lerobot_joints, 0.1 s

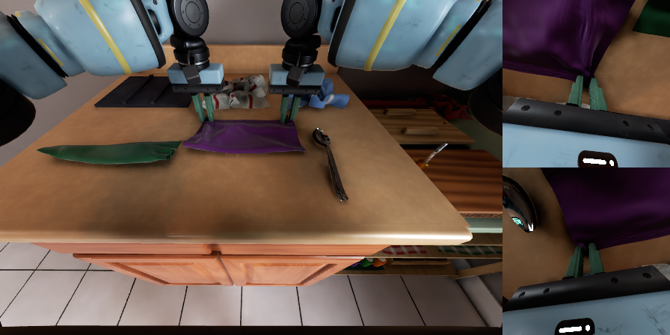R joints 144 14 -101 64 108 -92 49, 629 -95 913, 1 1 -100, 2 100 1, 12. L joints 141 17 -94 64 103 -96 44, 635 120 913, 0 0 -100, 4 100 0, 14. Torso joints 262. Base. Head 0 49. Camera 235 0 1159, 66 0 -75, 0 -100 0
{"right_j1.pos": 144.2, "right_j2.pos": 14.4, "right_j3.pos": -100.5, "right_j4.pos": 63.7, "right_j5.pos": 108.4, "right_j6.pos": -92.2, "right_j7.pos": 49.0, "right_grip.pos": 11, "left_j1.pos": 140.8, "left_j2.pos": 17.3, "left_j3.pos": -94.4, "left_j4.pos": 63.7, "left_j5.pos": 102.7, "left_j6.pos": -96.1, "left_j7.pos": 44.3, "left_grip.pos": 12, "t1.pos": 261.7, "forward.pos": 0.0, "left.pos": 0.0, "turn_left.pos": 0.0, "pan.pos": 0.0, "tilt.pos": 48.6}

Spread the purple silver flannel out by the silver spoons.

{"right_j1.pos": 143.9, "right_j2.pos": 14.1, "right_j3.pos": -100.8, "right_j4.pos": 63.5, "right_j5.pos": 108.0, "right_j6.pos": -92.2, "right_j7.pos": 48.9, "right_grip.pos": 8, "left_j1.pos": 140.5, "left_j2.pos": 17.1, "left_j3.pos": -94.4, "left_j4.pos": 63.5, "left_j5.pos": 102.5, "left_j6.pos": -95.8, "left_j7.pos": 44.3, "left_grip.pos": 9, "t1.pos": 261.4, "forward.pos": 0.0, "left.pos": -0.1, "turn_left.pos": 0.0, "pan.pos": 0.2, "tilt.pos": 48.6}
